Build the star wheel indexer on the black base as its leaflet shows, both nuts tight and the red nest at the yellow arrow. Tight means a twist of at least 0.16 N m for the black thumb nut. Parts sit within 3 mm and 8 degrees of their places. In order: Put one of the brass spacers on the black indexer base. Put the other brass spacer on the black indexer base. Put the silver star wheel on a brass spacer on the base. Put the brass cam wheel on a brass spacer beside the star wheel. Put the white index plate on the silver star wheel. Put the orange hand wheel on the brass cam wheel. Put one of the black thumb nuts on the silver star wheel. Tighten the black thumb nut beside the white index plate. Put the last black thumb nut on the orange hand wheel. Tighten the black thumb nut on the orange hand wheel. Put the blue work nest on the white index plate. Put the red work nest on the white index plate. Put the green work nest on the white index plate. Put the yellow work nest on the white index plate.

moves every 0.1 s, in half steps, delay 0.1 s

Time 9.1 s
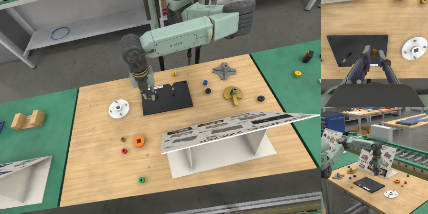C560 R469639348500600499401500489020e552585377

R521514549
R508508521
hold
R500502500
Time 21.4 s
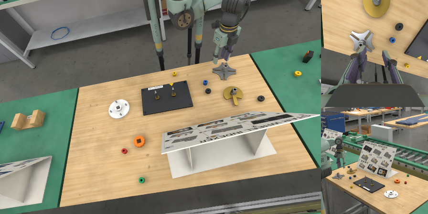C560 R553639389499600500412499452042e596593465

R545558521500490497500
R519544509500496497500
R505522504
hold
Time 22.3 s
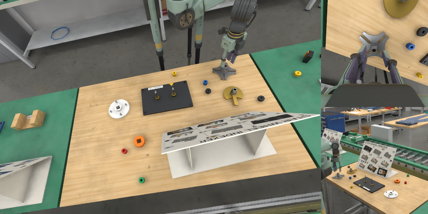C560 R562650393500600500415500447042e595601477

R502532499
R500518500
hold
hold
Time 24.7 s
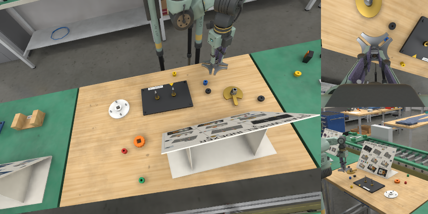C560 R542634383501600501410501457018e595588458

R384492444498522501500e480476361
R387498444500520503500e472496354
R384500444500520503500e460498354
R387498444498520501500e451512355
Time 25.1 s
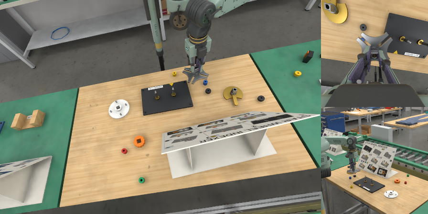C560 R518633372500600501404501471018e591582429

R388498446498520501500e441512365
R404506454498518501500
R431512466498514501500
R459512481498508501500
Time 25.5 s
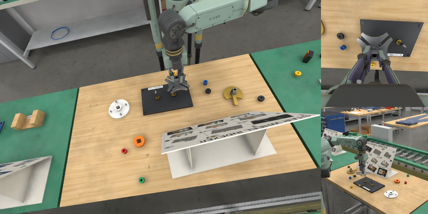C560 R499634362500600501401501483018e579583402

R483506490
R498500497
hold
hold
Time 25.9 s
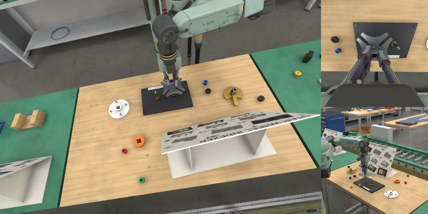C560 R493636359500600500401500487018e575583397

R501504502
R502512503
R502522503
R501530502
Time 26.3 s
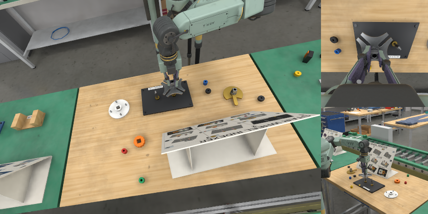C560 R494638360500600500401500487018e576584397

R500538500
R500542500
R500542500
R500540500
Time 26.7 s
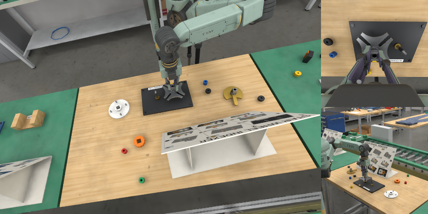C560 R494646360500600500401500487018e576587396

R500528500
R500518500
hold
hold
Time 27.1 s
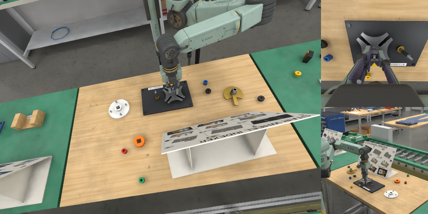C560 R494652360500600500401500487018e577590395

R500498500
hold
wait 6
R500498500500500500524
R500500500
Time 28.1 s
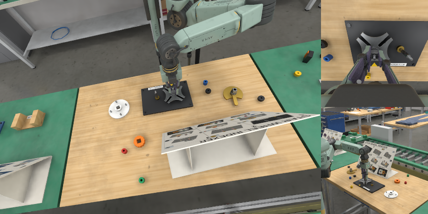C560 R494652360500600500401500487018e577590395

hold
hold
hold
hold
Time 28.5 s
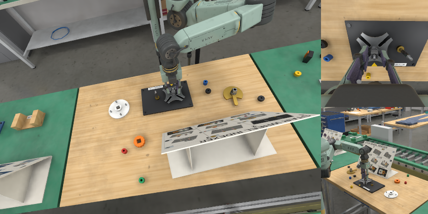C560 R494652360500600500401500487037e577590395

hold
R500484500
R501458502
R522434499499488498500
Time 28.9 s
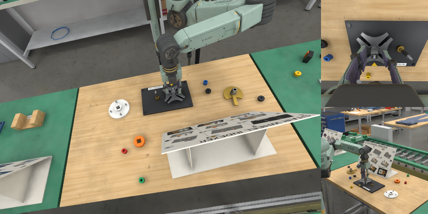C560 R494651360500600500401500487042e577590395

R549426496500472500500
R581440495500454500500
R607466494500438500500
R620488494500430500500
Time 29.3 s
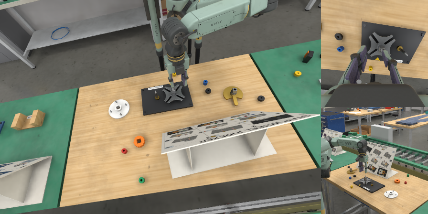C560 R503638359500600500405500469042e581584404

R622498495500430500500
R621500493502430499500e531492589
R621500493502430499500e522488583
R620504494500430497500
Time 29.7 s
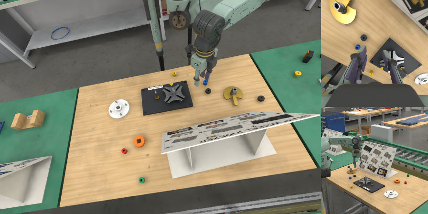C560 R528636358500600500432500426042e590584424

R623510492499430498500
R616524492499434498500
R610540494500438500500
R582550497502452499500
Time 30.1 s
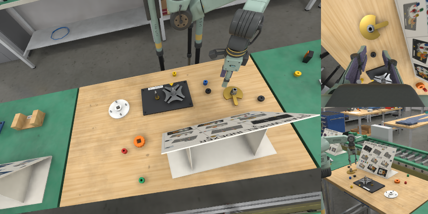C560 R554639357500600500476500403042e593584438

R548554497500472497500
R518540497499488498500
R504520499
hold
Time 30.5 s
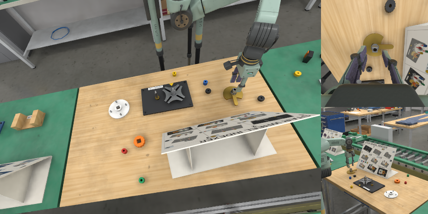C560 R566648356500600500501500400042e595587442

hold
R499502498
R499520498
R497538500
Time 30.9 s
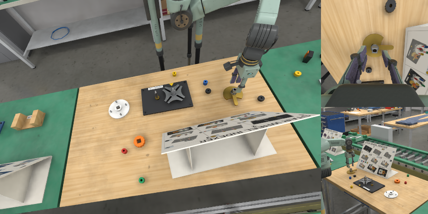C560 R566649356500600500501500400042e595588442

R497542500
R499534498499500498500
R500518500
hold
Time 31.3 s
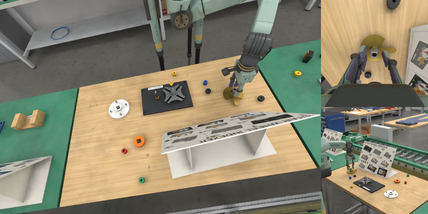C560 R565657356500600500501500400042e596591441

hold
hold
R500500500500500500460
R500500500500500500460
R500500500500500500460
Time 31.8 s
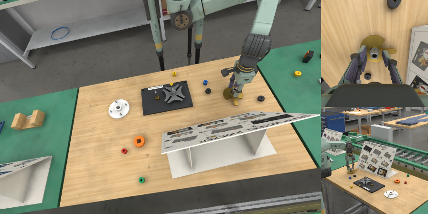C560 R565658356501600500501500400042e596591441

R500500500500500500463
hold
hold
hold
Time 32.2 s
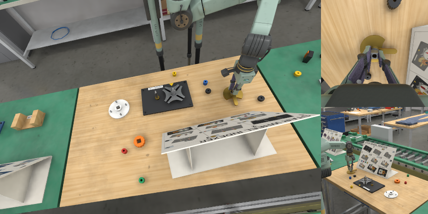C560 R565658356501600500501500400018e596591441

hold
hold
hold
R499486498501500502500
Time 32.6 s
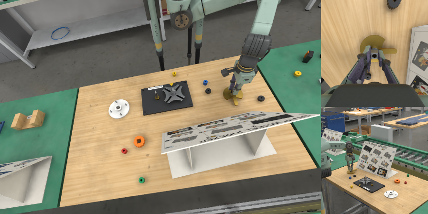C560 R565658356501600500500500400018e596591441

R497458500501502502500
R480428500500510500500
R454406502500520500500
R421408501500534500500e491488464
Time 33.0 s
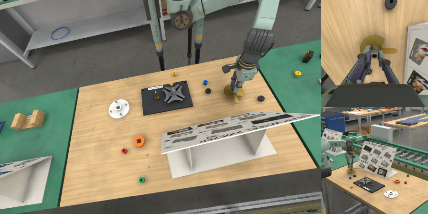C560 R564650356500600500498500400018e595588441

R398428500500544500500e492500449
R382454502501552502500e485496436
R377470501500556500500e478488429
R372482502500558500500e475490422
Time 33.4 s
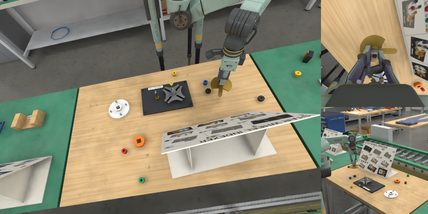C560 R544635356500600500468500405018e593586432

R372490502501556502500e467490415
R370494501501558502500
R370496501498558501500
R368498503498558501500
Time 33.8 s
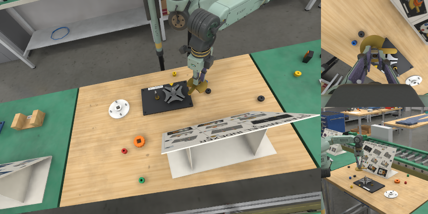C560 R518633356500600501433501426018e586583414

R374498503501558502500
R372498502501558502500
R372498502500556503500
R392502502498548501500
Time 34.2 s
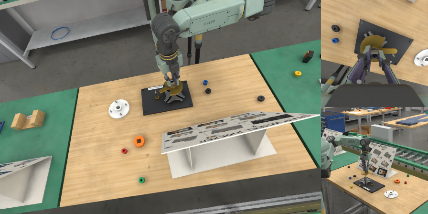C560 R490633357500600501408501461018e572583393

R422510502498536501500
R454514499500520500500e464502472
R480508500e487500489
Re500498500
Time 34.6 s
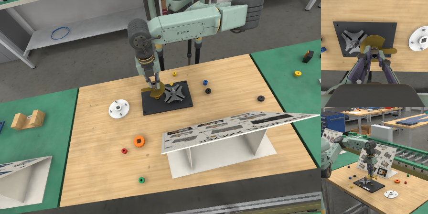C560 R473635357501600501401501487018e559584381

R503496500498500501500
hold
hold
R502514499
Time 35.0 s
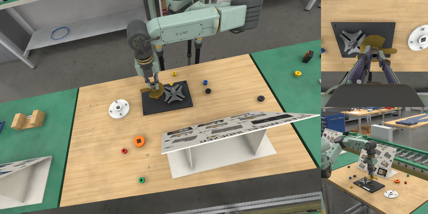C560 R472636357500600500401500487018e559584381

R502530499
R502538499
R500534500
R498538501
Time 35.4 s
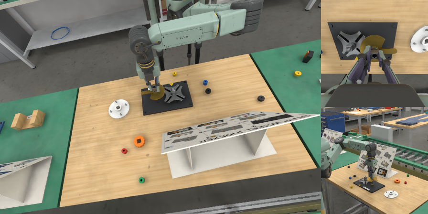C560 R473641357500600500401500487018e559586381

R500542500
R500532500
R500520500
R500516500
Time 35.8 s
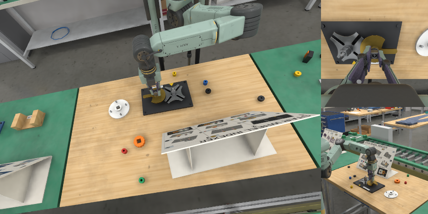C560 R472649357500600500401500487018e560590379

R499512498
R499508498
hold
hold
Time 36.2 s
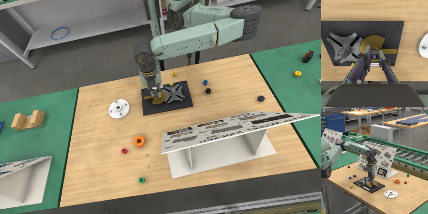C560 R472652357500600500401500487018e560591379

R500498500500500500500
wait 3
R500500500500500500536
hold
hold
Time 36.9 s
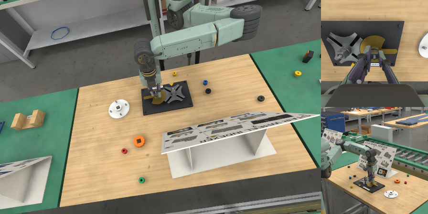C560 R472652357500600500401500487020e560591379

hold
hold
hold
hold
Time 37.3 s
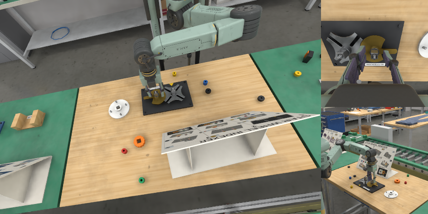C560 R472652357500600500401500487047e560591379

hold
R500492500
R500468500501500502500
R490444497501502502500
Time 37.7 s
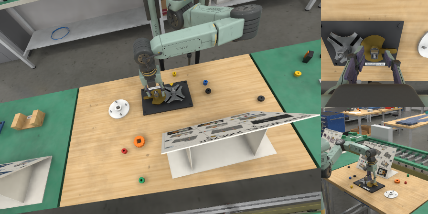C560 R472652357500600500401500487054e560591379

R468428494500508500500
R439432488500516500500
R407456481502526499500
R386480477500530500500
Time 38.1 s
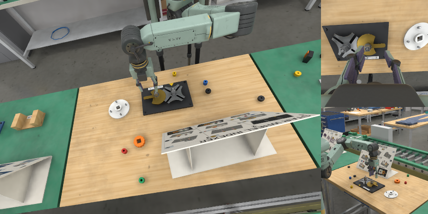C560 R464637355499600500400499495054e554586377

R383496476500532500500
R383504476498532501500
R385516478498532501500
R390534479498530501500
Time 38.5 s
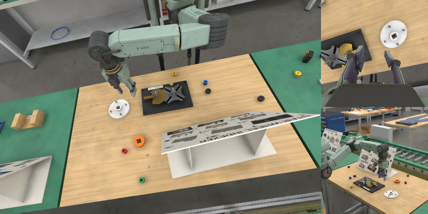C560 R439636350500600501402500518054e531586367

R410558482498524501500
R432572485498518501500
R462570493498510501500
R483554497
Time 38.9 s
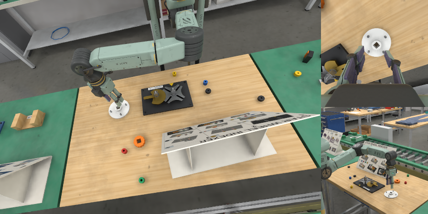C560 R422648347500600501406500534054e512592363

R497528500
hold
hold
hold
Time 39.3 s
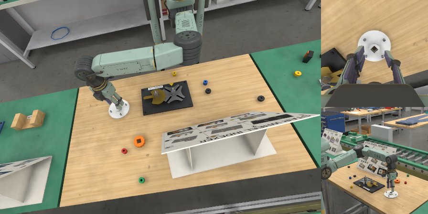C560 R421653347500600500406500534054e510596362

R500522500
R500542500500502500500
R501546502
R501534502
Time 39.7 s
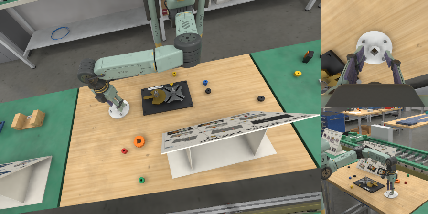C560 R421658347500600500406500535054e511598361

R500518500
hold
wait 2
R500500500500500500460
R500500500500500500460
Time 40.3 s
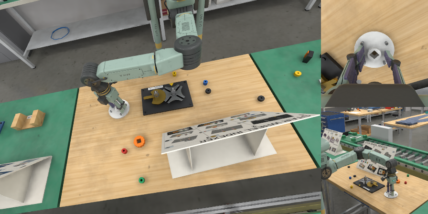C560 R421662347500600500406500535054e511600361

R500500500500500500460
R500500500500500500460
R500500500500500500460
R500500500500500500465
